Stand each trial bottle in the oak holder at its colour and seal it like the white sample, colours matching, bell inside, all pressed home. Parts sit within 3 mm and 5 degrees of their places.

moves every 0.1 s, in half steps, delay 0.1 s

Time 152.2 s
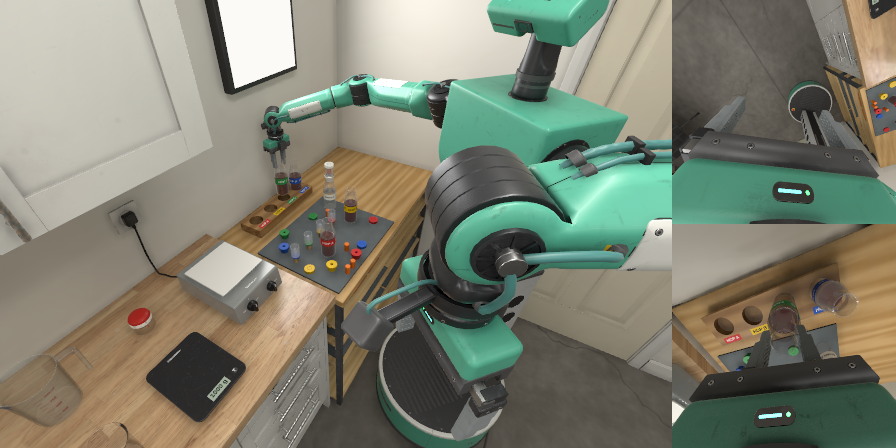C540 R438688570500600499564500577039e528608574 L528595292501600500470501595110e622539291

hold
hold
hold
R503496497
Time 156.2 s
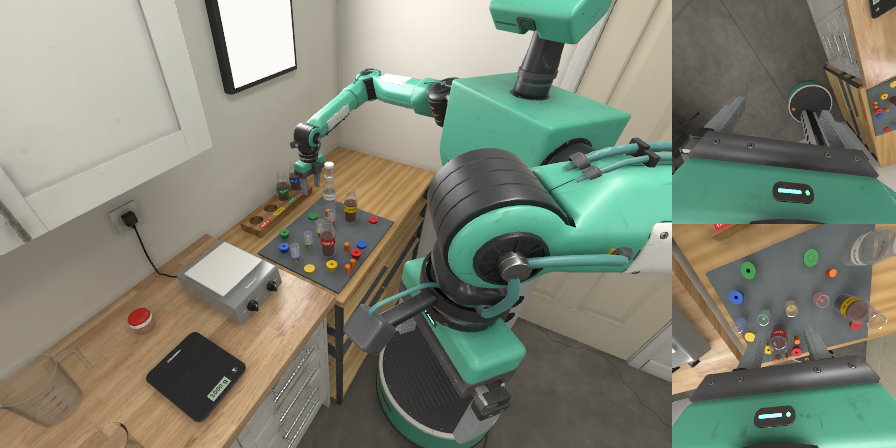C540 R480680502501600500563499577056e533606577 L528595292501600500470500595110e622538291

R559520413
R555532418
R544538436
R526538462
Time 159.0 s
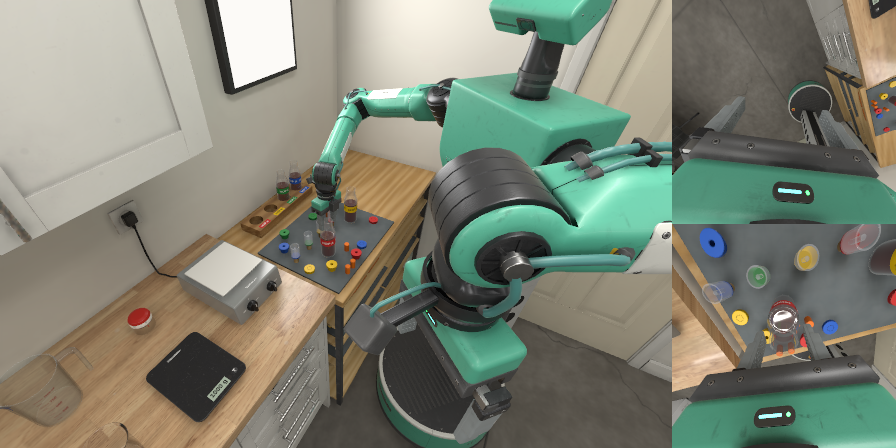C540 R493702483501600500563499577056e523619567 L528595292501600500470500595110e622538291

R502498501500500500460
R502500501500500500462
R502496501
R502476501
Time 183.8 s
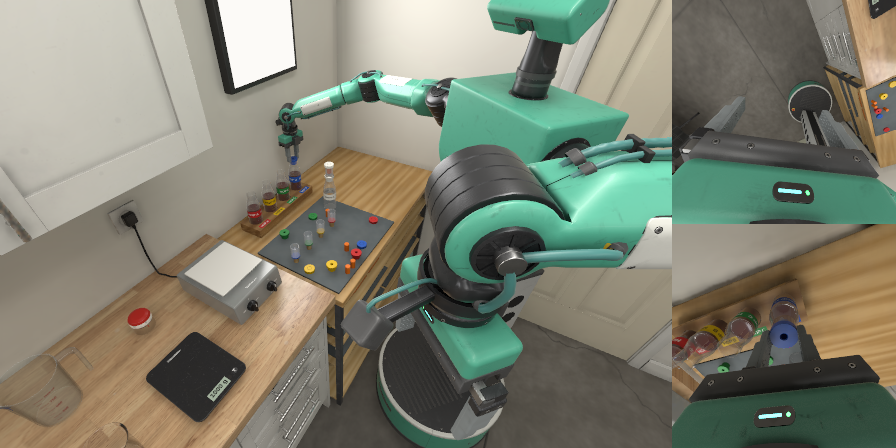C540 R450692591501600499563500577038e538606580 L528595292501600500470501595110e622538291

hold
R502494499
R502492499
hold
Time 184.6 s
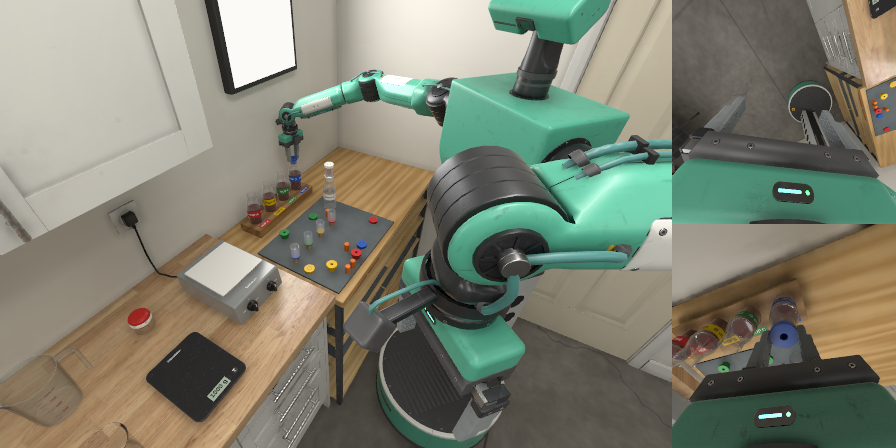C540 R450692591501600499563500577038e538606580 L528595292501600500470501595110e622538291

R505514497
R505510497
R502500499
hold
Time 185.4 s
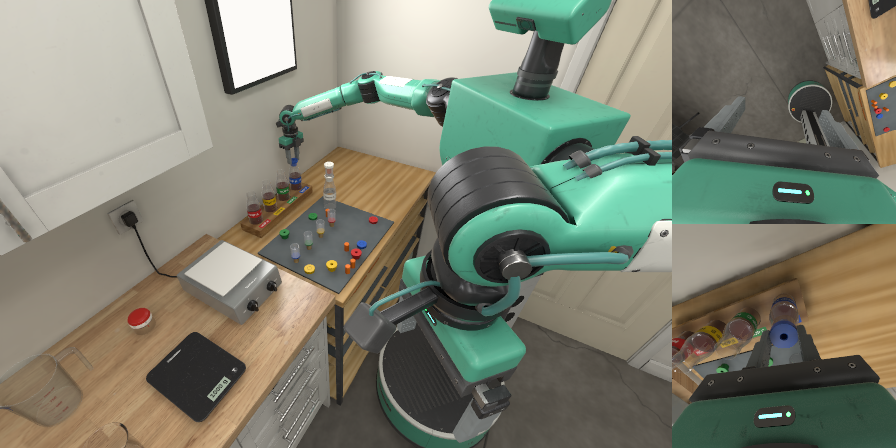C540 R450695591501600499563500577038e537607579 L528595292501600500470500595110e622538291

hold
hold
hold
R503486497
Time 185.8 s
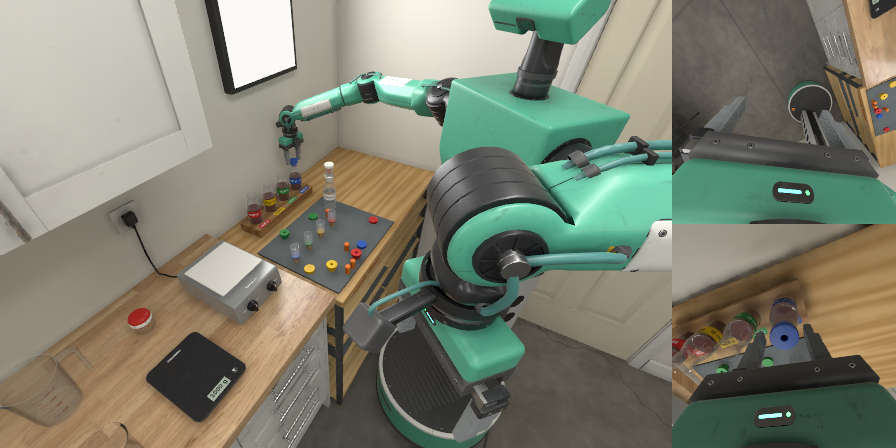C540 R450695591501600499563500577056e537607579 L528595292501600500470500595110e622538291

R503464497
R503454476
R501460440
R499478410
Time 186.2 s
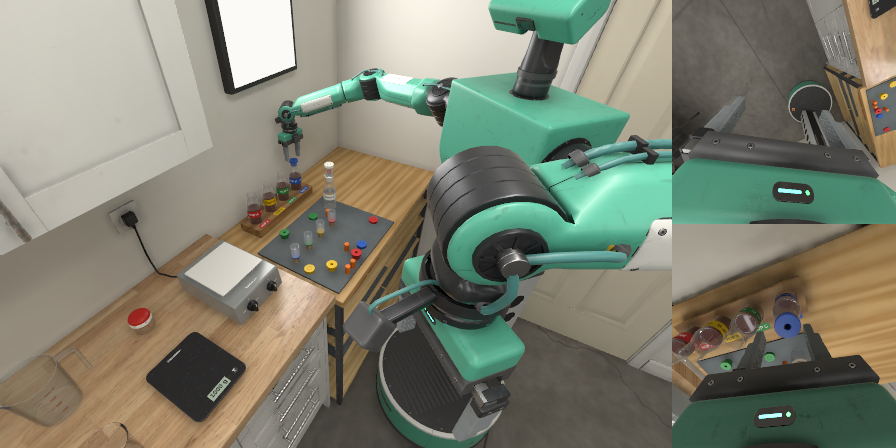C540 R450688585501600499563500577056e539604581 L528595292501600500470501595110e622538291

R496498397
R495516394
R495524394
R497530395500500500500
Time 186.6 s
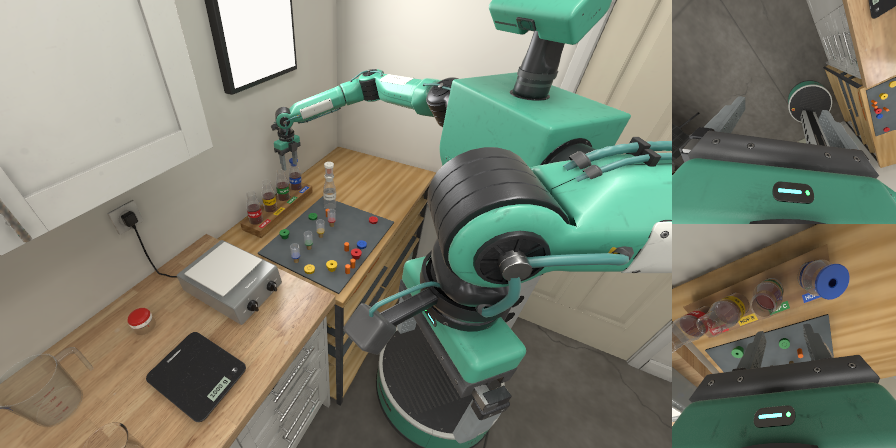C540 R449690562501600500563500577056e536607579 L528595292501600500470500595110e621538291

R498532398e465522475
R498536399
R495538401
R498542399
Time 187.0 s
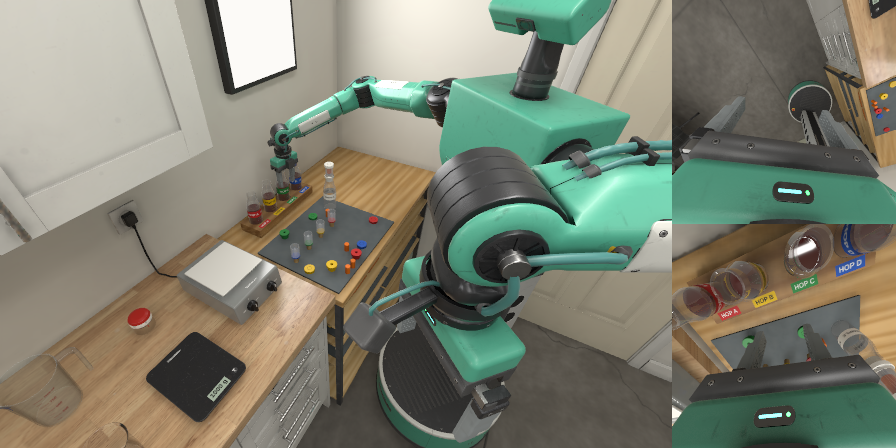C540 R448697543501600500564500577056e531610575 L528595292501600500470500595110e622538291

R497544401
R498548406
R497554410
R497558416
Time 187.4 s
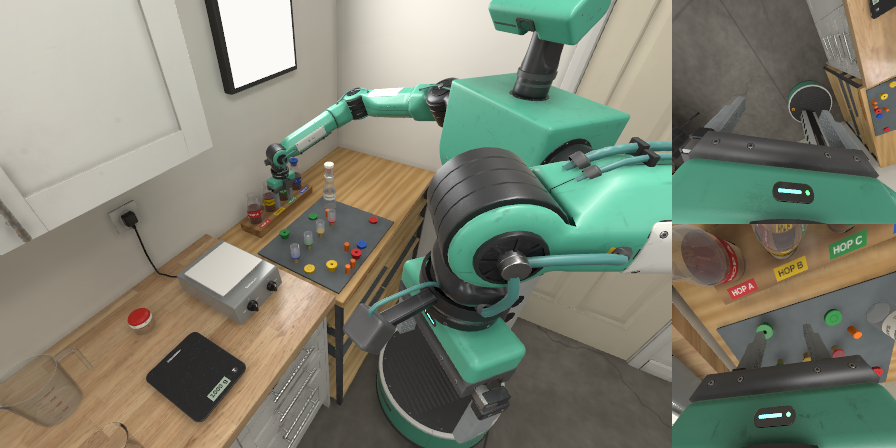C540 R447708521501600500563500577056e523618567 L528595292501600500470500595110e622538291

R499564425
R500560444500500500500
R501548469
R501532488
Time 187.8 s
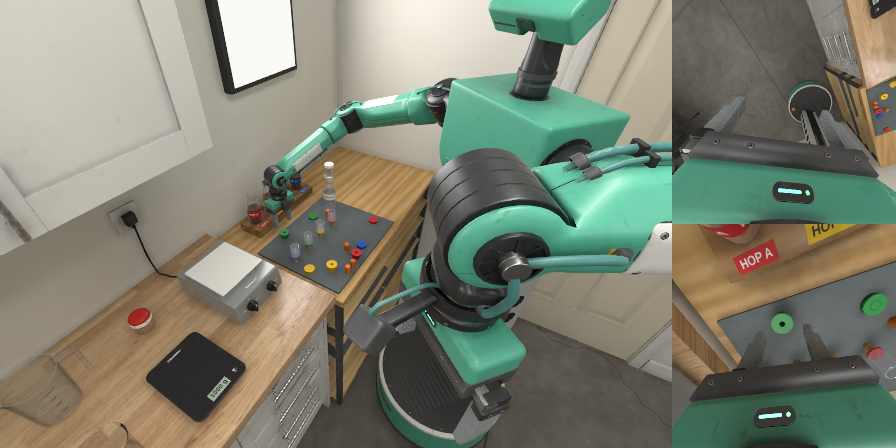C540 R446721507501600500563499577056e517628557 L528595292501600500470500595110e622538291

R502512499
hold
hold
hold
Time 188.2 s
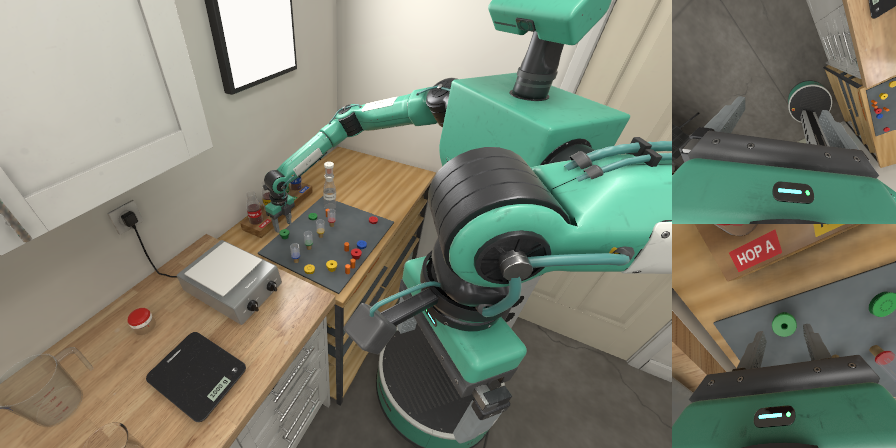C540 R446724506501600500563499577056e516630554 L528595292501600500470500595110e622538291

hold
hold
hold
hold
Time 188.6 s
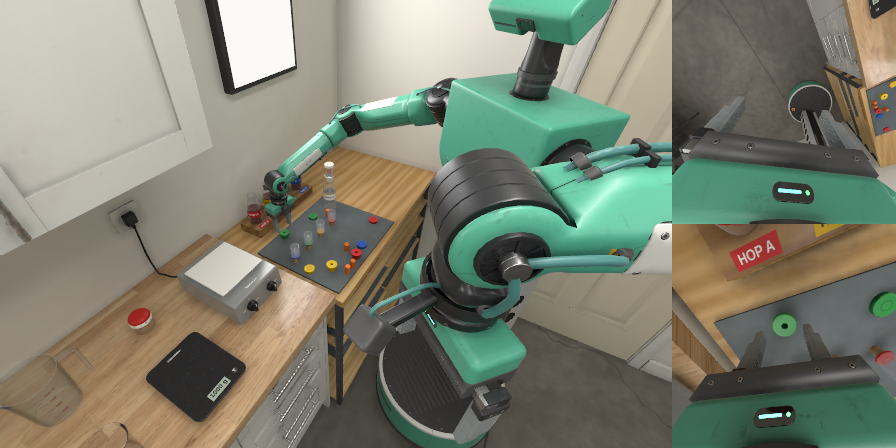C540 R446724506501600500563499577056e516630554 L528595292501600500470500595110e622538291

R504518501
R504536501
R504540499
R502532501499500502500
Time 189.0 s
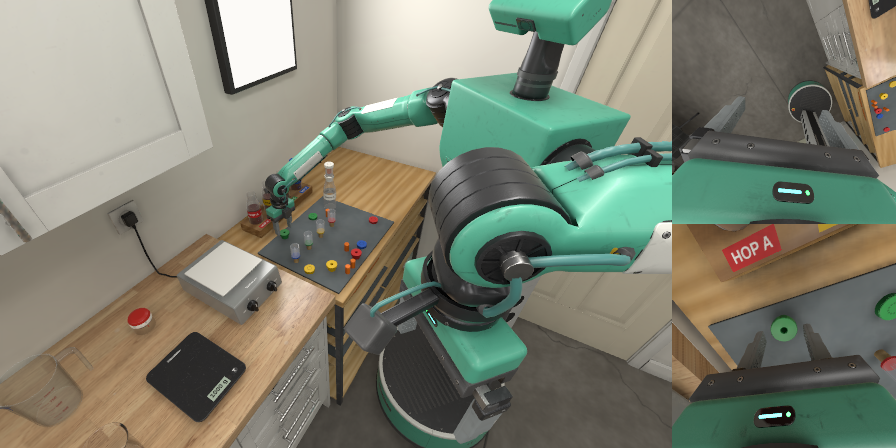C540 R447729506501600500563499577056e516632553 L528595292501600500470500595110e622538291

R502518501
hold
hold
hold
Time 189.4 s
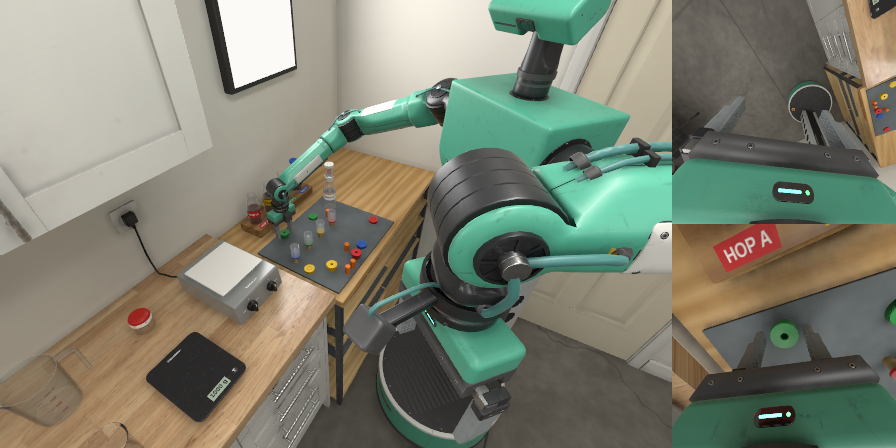C540 R447733506501600499563500577056e516634551 L528595292501600500470500595110e622538291

hold
R502498501500500500460
R502498501500500500460
R502498501500500500460
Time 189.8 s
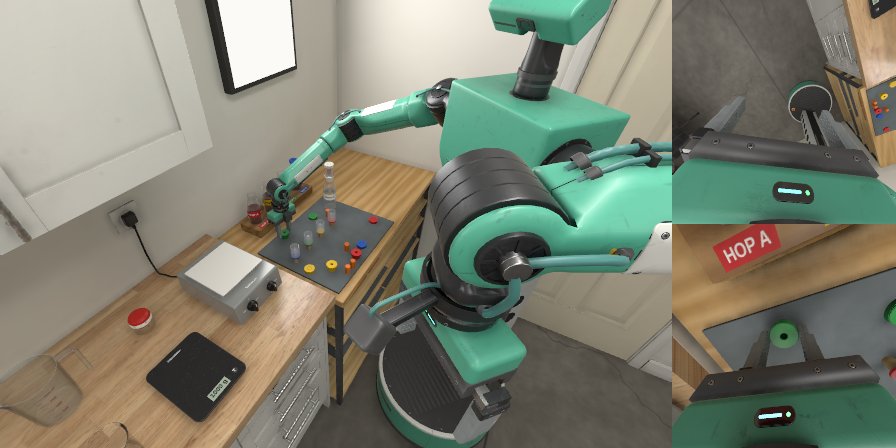C540 R447733506501600500563500577041e516634552 L528595292501600500470500595110e622538291

R502498501500500500490
R502486501500502500490
R503466503500502500490
R500442515
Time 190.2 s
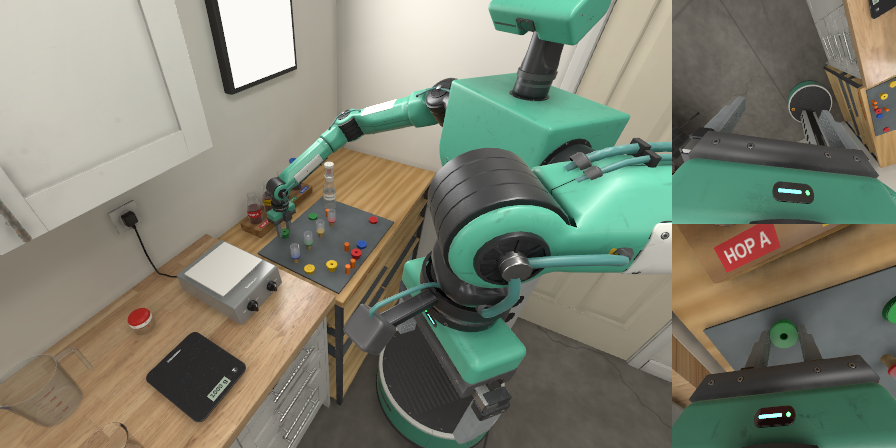C540 R447731506501600500564500577041e516634552 L528595292501600500470500595110e622538291

R496424534
R495414553
R496416565
R494420571
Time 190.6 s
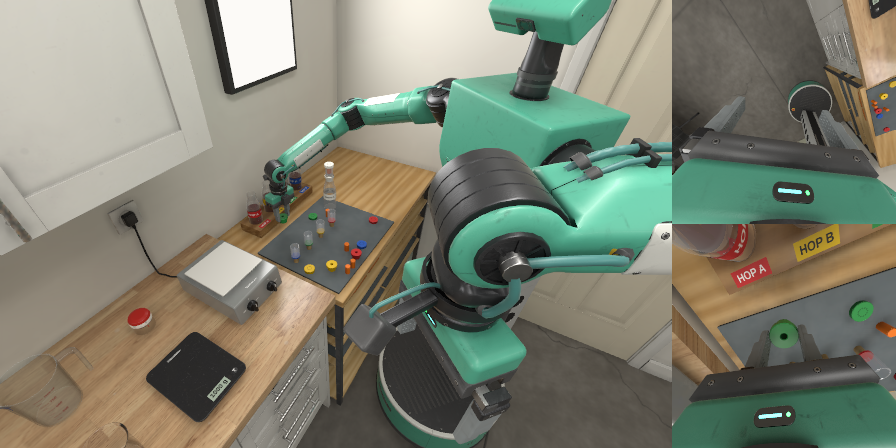C540 R445715515500600500564500577041e518626559 L528595292501600500470500595110e622538291

R492424577
R492430577
R491430581
R491432583
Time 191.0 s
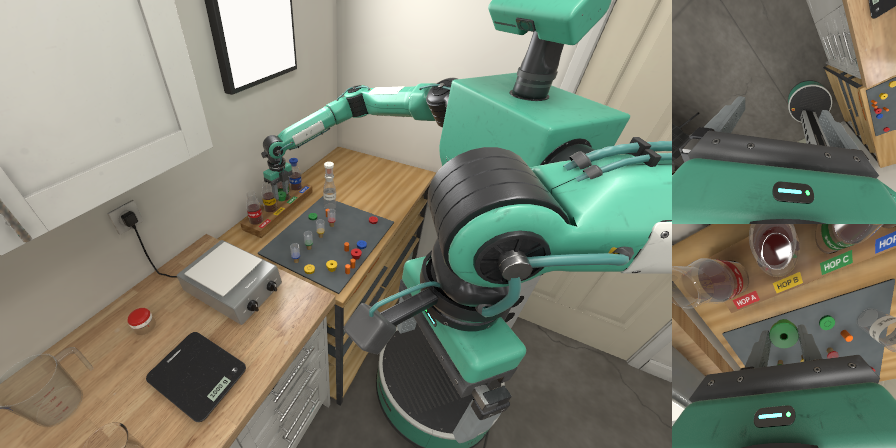C540 R443699531501600499564500577041e524617568 L528595292501600500470500595110e622538291

R492436585
R491440589
R491442589
R492452591
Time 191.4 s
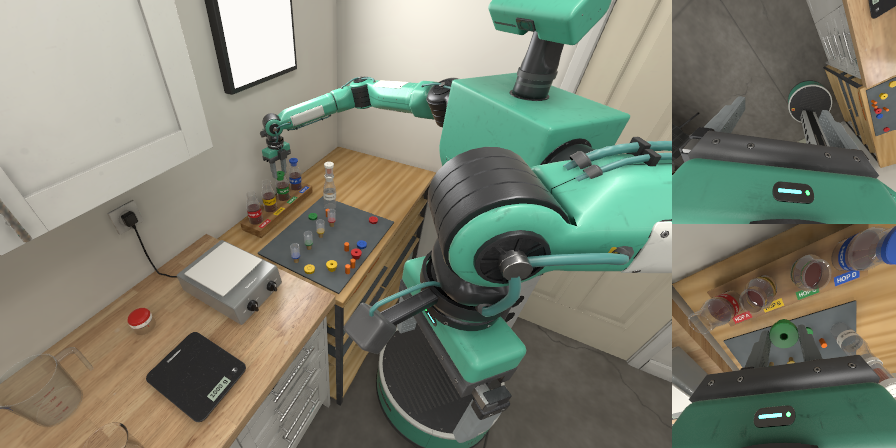C540 R440684553501600499564500577041e529609574 L528595292501600500470500595110e622538291

R491468589
R493490575
R495514544
R499522516
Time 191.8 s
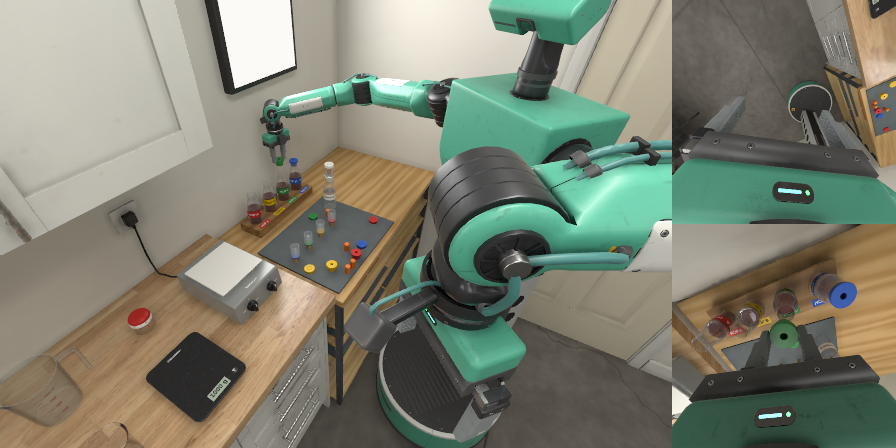C540 R438681568501600499564500577041e530608575 L528595292501600500470500595110e622538291

hold
R504498501
hold
hold
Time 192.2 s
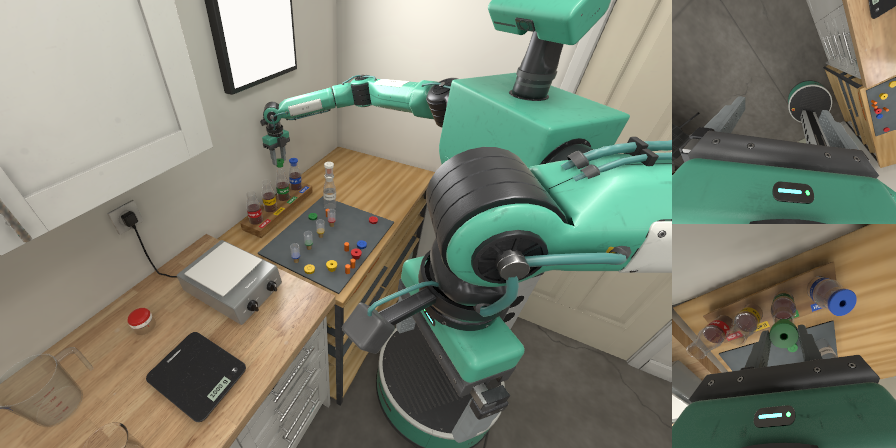C540 R438684569501600500564500577041e529609574 L528595292501600500470500595110e622538291

R502498499
hold
R503498497
R503498497
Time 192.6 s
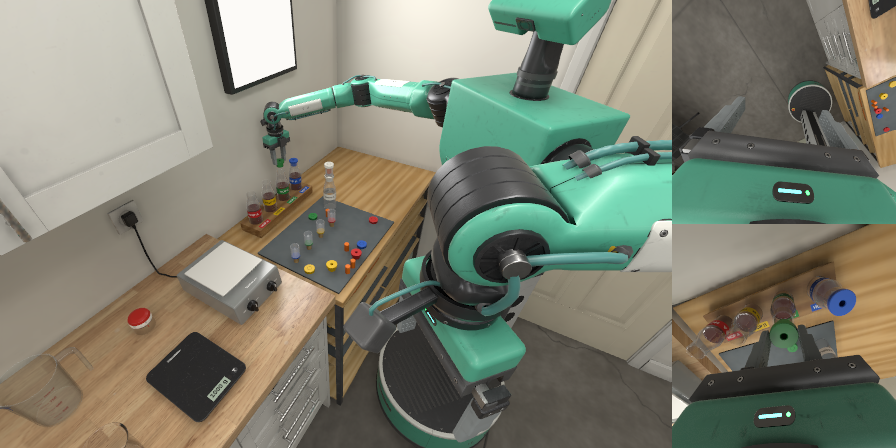C540 R438684569501600500564500577041e529609574 L528595292501600500470500595110e622538291

hold
hold
R502512501e492500493
R500528500
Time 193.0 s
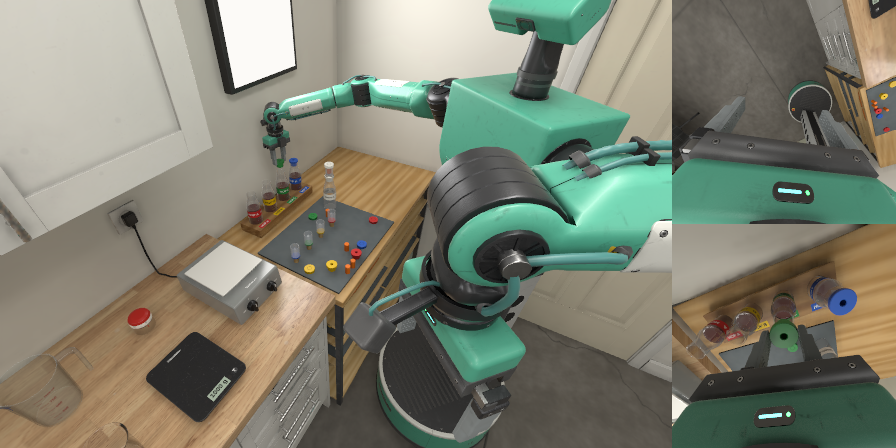C540 R438685569501600500564500577041e529609574 L528595292501600500470500595110e622538291

R500530500
R502526499
R502520499
R502518499
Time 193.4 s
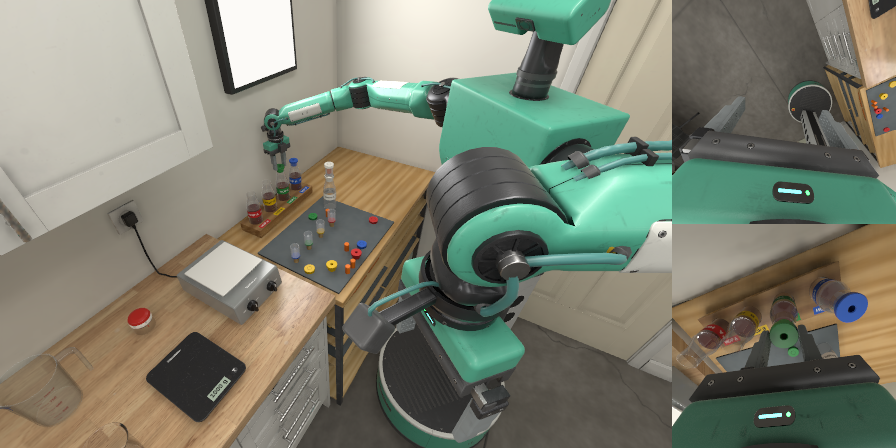C540 R438691569501600500564500577041e528610573 L528595292501600500470500595110e622538291

R502516499
R502518499
R502518501
R504518501
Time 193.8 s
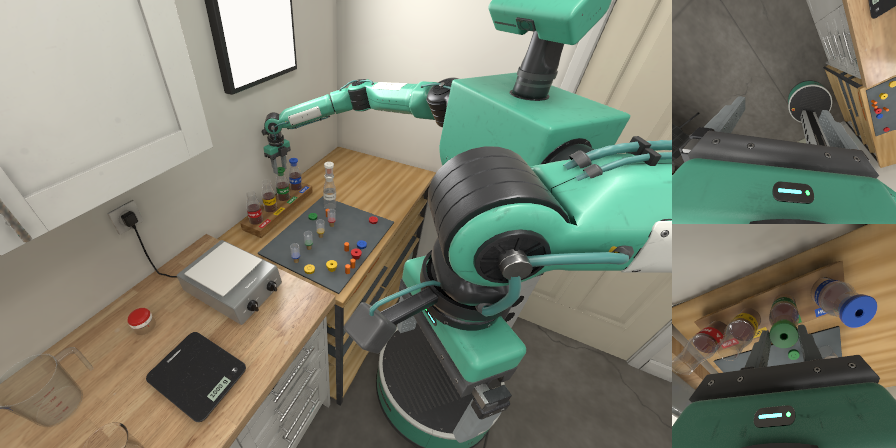C540 R438695569501600500564500577041e527612572 L528595292501600500470500595110e622538291

R502520499
R502518501
R502508501500500500500
R502498501
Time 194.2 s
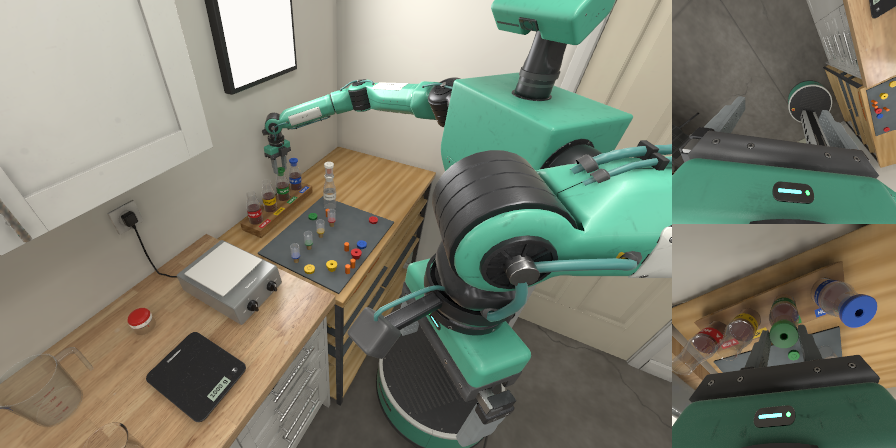C540 R438695569500600500564500577041e527612572 L528595292501600500470500595110e621538291

R502488501
R504478499
R504476499
hold
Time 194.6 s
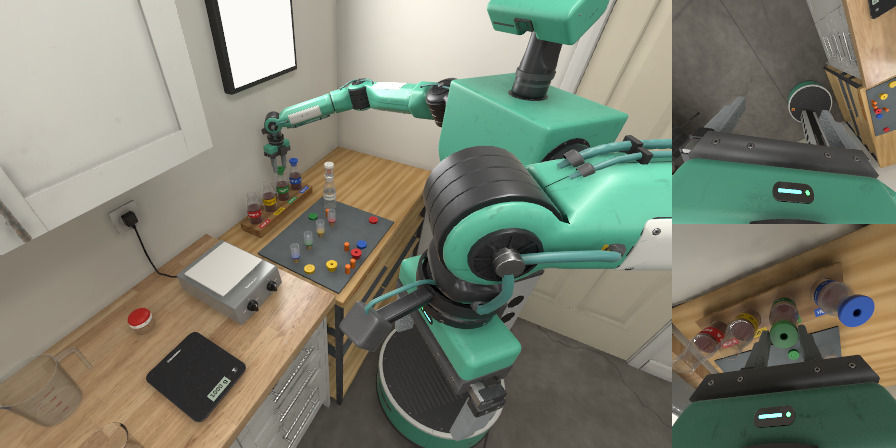C540 R438693569500600500564500577041e528611572 L527595292501600500470501595110e622538291

hold
hold
hold
R502492499
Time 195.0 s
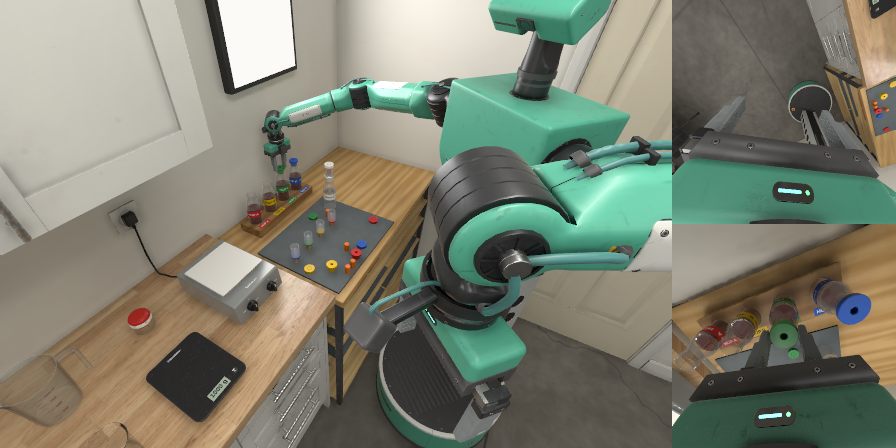C540 R438692569500600500564500577041e528611573 L528595292501600500470500595110e622538291

hold
hold
hold
hold
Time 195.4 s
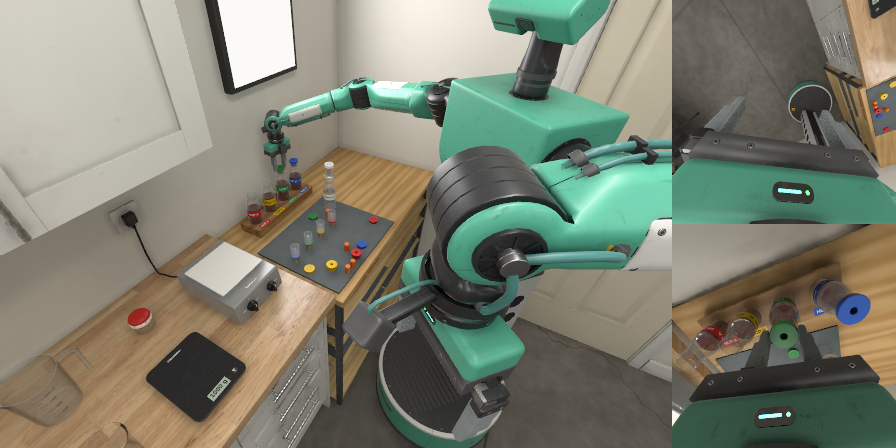C540 R438692569500600500564500577041e528611573 L528595292501600500470501595110e622538291

R503506497
R503514497
R503510497
R504500499
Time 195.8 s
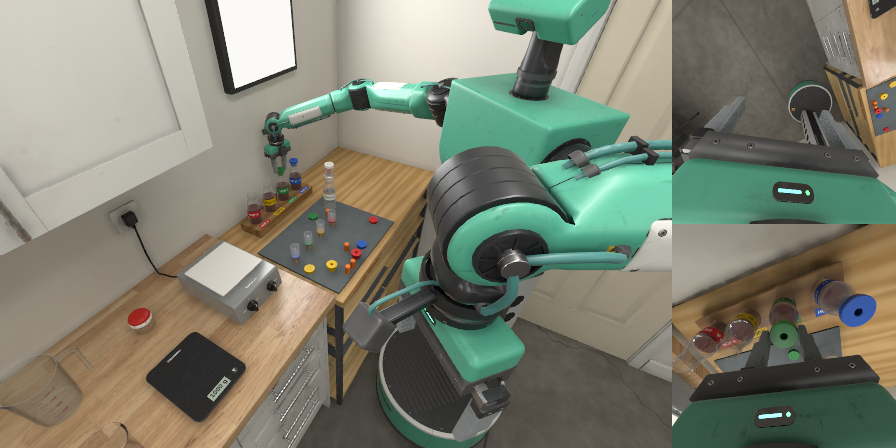C540 R438694569500600500564500577041e528612572 L528595292501600500470501595110e622538291

R504498499
hold
hold
hold
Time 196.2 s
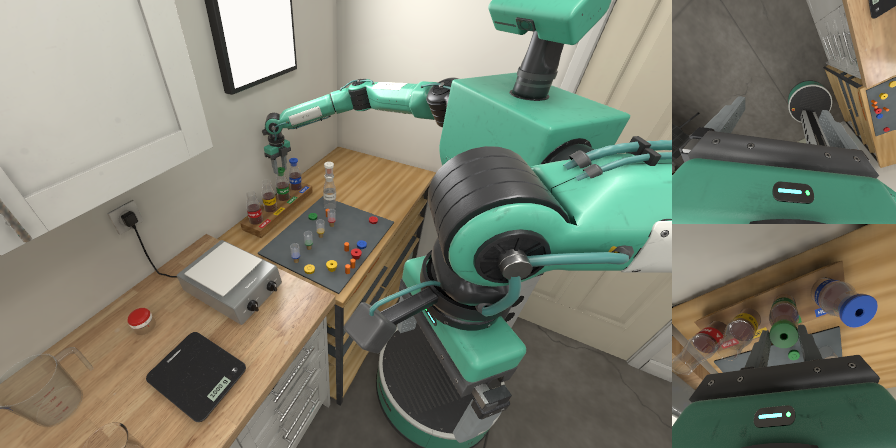C540 R438695569500600500564500577041e527612572 L528595292501600500470500595110e622538291

R502500499500500500515
hold
hold
hold
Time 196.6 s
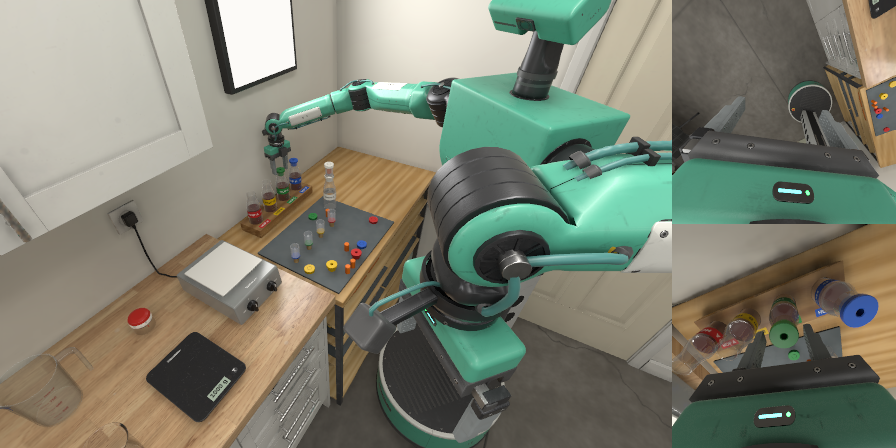C540 R438695569500600500564500577056e527612572 L528595292501600500470500595110e622538291

R502494499
R505476497
R510456493
R532454468
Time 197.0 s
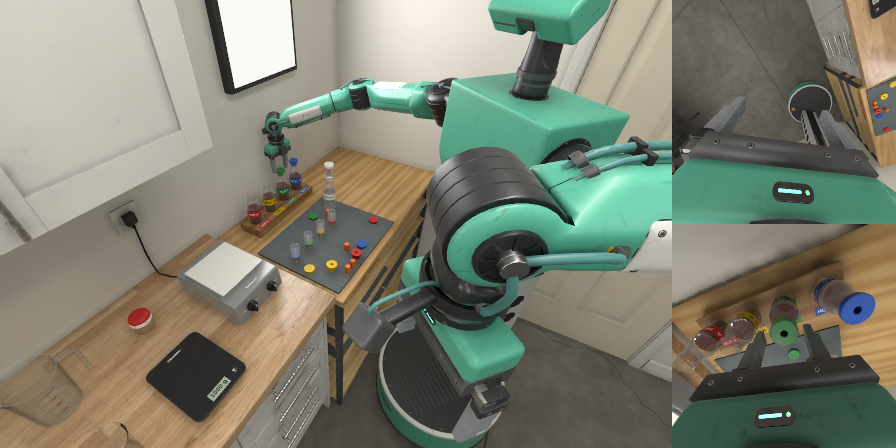C540 R438692568500600500564500577056e528611573 L528595292501600500470500595110e622538291

R555466439
R570482424500502500500
R574498417500506500500
R574510415498508499500
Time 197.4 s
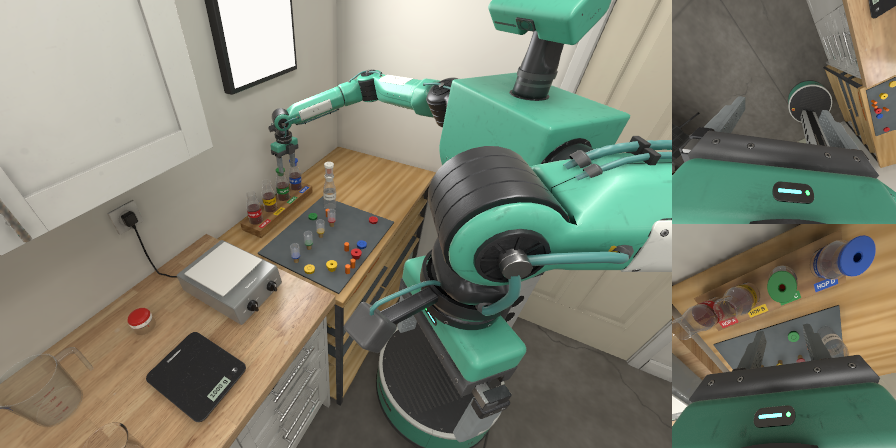C540 R450686556500600500565500576056e536606579 L528595292501600500470500595110e622538291

R574516417499510498500
R573518419499510498500
R571520419498510499500
R573522419498512499500
